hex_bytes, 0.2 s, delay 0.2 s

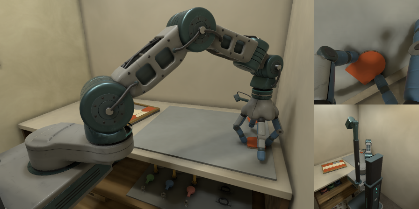R 331 354 583, 0 100 0, 95 0 -32, 52, tips 0 -34 157, 114 0 147, 0 36 157, -113 0 147. Base. Camera 379, -2 33 94, 100 5 0

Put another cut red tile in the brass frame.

80D7F375480080D7F2C568008008007E080081180080080082C80081B800800800
